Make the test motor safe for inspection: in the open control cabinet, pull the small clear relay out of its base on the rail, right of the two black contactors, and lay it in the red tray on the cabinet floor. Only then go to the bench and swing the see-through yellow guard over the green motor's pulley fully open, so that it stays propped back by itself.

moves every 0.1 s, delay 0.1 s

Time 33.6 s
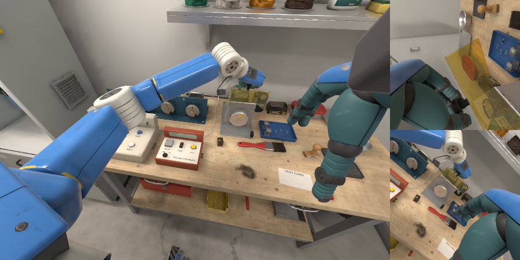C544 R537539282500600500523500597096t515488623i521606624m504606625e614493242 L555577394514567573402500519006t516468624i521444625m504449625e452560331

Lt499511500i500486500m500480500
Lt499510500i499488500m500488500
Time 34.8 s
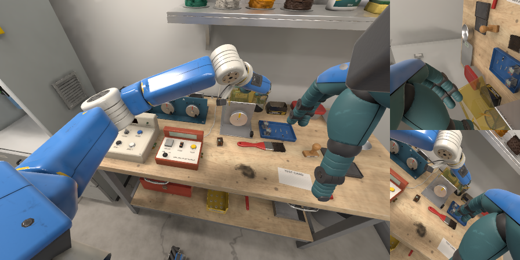C544 R537539283500600500523500597096t515488623i521606624m504606625e614493244 L552574374513566574402500518030t516476624i521431625m504431625e444562331

L504514526
L507494538
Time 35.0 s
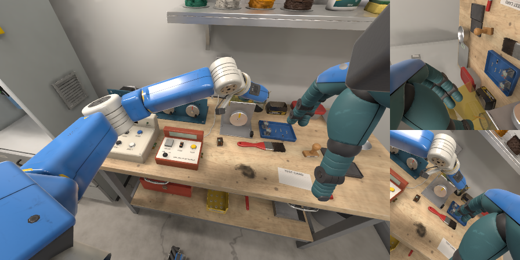C544 R537539283500600500523500597096t515488623i521606624m504606625e614493243 L552581374513566574402500518030t516476624i521431625m504431625e443566331

L508483541
L507480540
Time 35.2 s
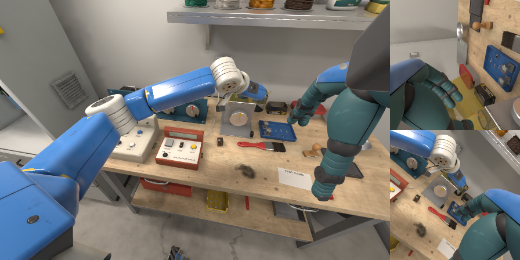C544 R537539283500600500523500597096t515488623i521606624m504606625e614493243 L553581381513567573402500518030t516476624i521431625m504431625e446565331

L507482539
L506486535
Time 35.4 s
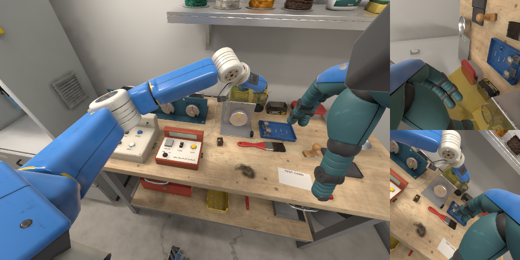C544 R537539283500600500523500597096t515488623i521606624m504606625e614493243 L555578389513567573402500518030t516476624i521431625m504431625e450561332

L504490527
L502493519
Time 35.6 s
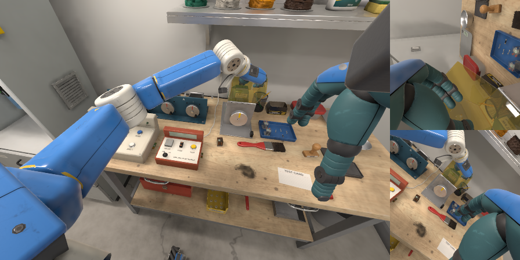C544 R537539283500600500523500597096t515488623i521606624m504606625e614493243 L556575396513567573402500518030t516476624i521431625m504431625e454559332

L501495514
L501495509
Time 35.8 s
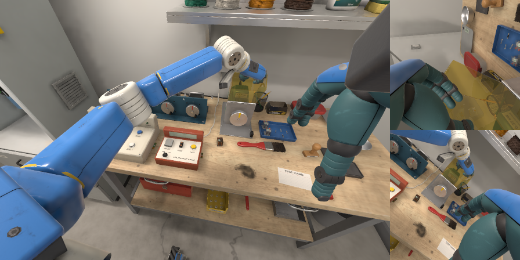C544 R537539283500600500523500597096t515488623i521606624m504606625e614493243 L557574400513567573402500518030t516476624i521431625m504431625e457557332

hold
hold
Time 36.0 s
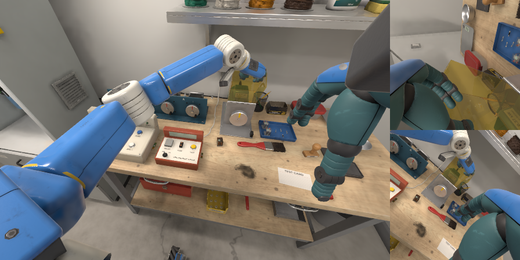C544 R537539283500600500523500597096t515488623i521606624m504606625e614493243 L557574402513567573402500518029t516476624i521431625m505432625e459557332

hold
hold
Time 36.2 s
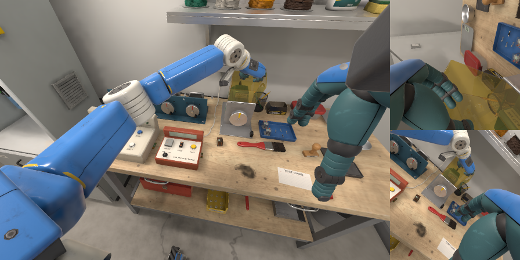C544 R537538283500600500523500597096t515488623i521606624m504606625e614493244 L557574403513567573402500518030t516476624i521431625m505432625e459557332

L493498489t500511501i500489501m498486501
L487500476m498483501
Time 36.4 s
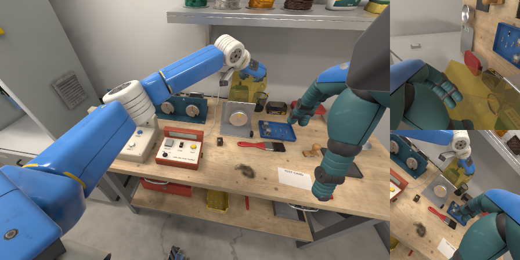C544 R537539283500600500523500597096t515488623i521606624m504606625e614493243 L557574403513567573402500518029t516476624i521431625m505432625e459557332

L480504461t500509500m499486500e463509501
L477505452m500498500
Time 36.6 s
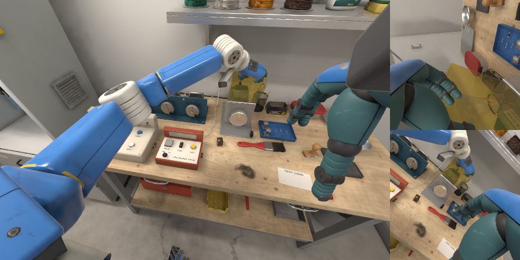C544 R537539283500600500523500597096t515488623i521606624m504606625e613493243 L555574399513566574402500518047t515483625i521422626m503421626e455558332

L475505447m501503500
L476505446
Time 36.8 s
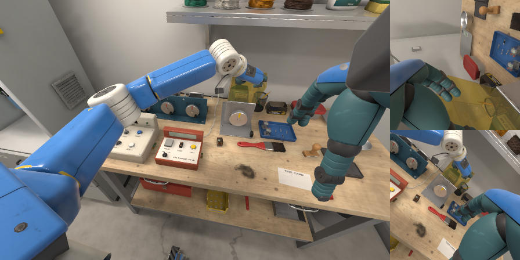C544 R537539283500600500523500597096t515488623i521606624m504606625e614493243 L551575390513566574402500518053t515486625i521420626m503416626e447559332

L477505449
L479505453
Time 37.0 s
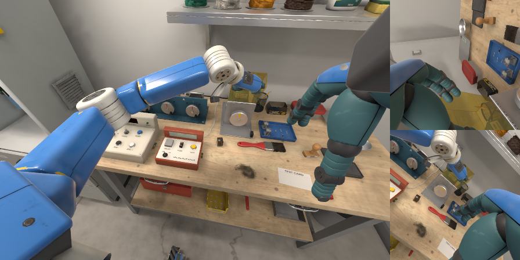C544 R537539283500600500523500597096t515488623i521606624m504606625e614493243 L547576380514566574402500518052t515487624i521420626m504419626e440562331

L482504461
L486503469
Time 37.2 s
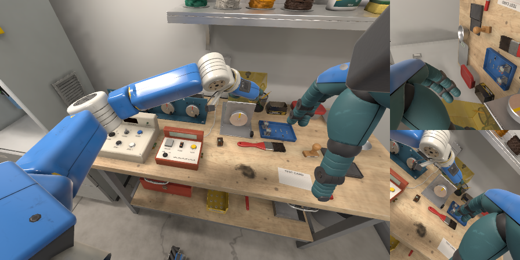C544 R537539283500600500523500597096t515488623i521606624m504606625e614493243 L543577371514566574402500518052t515487624i521420626m504419626e435564330

L493501482
L497500492
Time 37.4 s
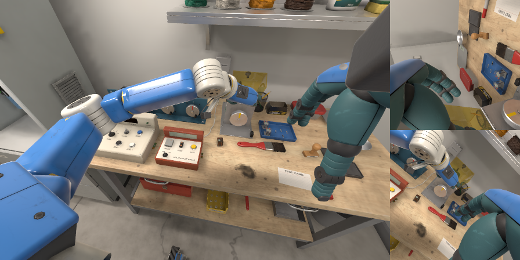C544 R537539283500600500523500597096t515488623i521606624m504606625e614493243 L540578365514566574402500518052t515487624i521420626m504419626e431565329

hold
hold
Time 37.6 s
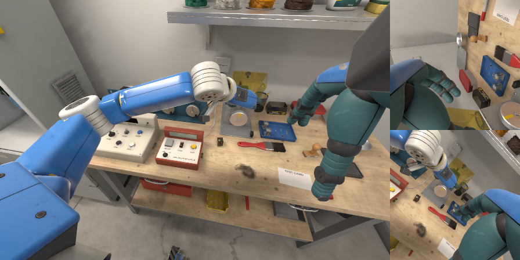C544 R537539283500600500523500597096t515488623i521606624m504606625e614493243 L540578363513566574402500518052t515487624i521420626m504419626e431565329

hold
hold
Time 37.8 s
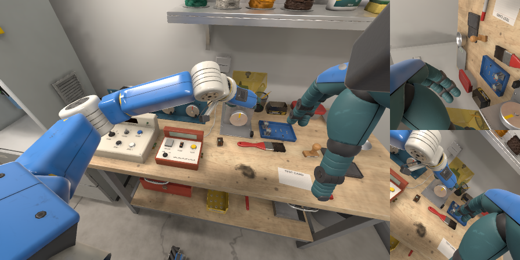C544 R537539283500600500523500597096t515488623i521606624m504606625e614493243 L540578363513566574402500518052t515487624i521420626m504419626e431565329

hold
L500498499
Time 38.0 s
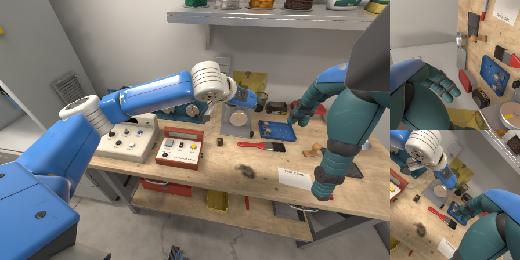C544 R537539283500600500523500597096t515488623i521606624m504606625e614493243 L540578363513566574402500518052t515487624i521420626m504419626e431565329

hold
hold
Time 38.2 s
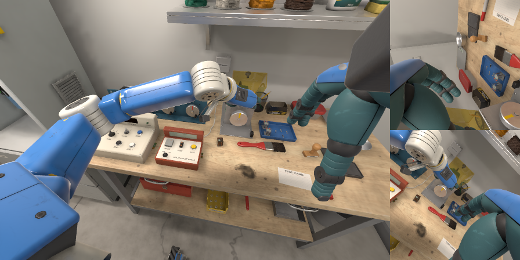C544 R537539283500600500523500597096t515488623i521606624m504606625e614493243 L540578363513566574402500518052t515487624i521420626m504419626e431565329

hold
hold
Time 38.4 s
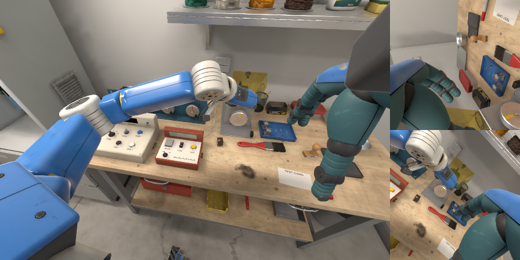C544 R537539283500600500523500597096t515488623i521606624m504606625e614493243 L540578363513566574402500518052t515487624i521420626m504419626e431565329

hold
hold
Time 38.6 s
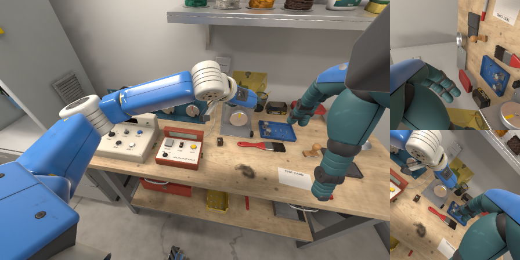C544 R537539283500600500523500597096t515488623i521606624m504606625e614493243 L540578363513566574402500518052t515487624i521420626m504419626e431565329

done
